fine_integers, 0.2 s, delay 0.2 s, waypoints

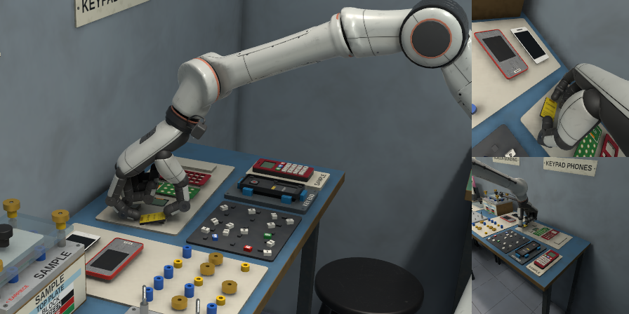R 758 143 11, -14 -7 -99, 88 45 -16, 24, tips 24 35 155, 23 100 156, 9 62 105, -14 57 94, -30 55 85. Base. Camera 42 1292 705, 40 -83 -38, -89 -45 5
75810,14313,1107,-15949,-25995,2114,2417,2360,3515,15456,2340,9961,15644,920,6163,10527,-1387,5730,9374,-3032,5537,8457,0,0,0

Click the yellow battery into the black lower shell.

75786,14303,1294,-15948,-25992,2116,870,2377,4061,15332,2440,9261,15444,920,6055,10070,-1387,5726,9014,-2948,5537,8093,10,27,0
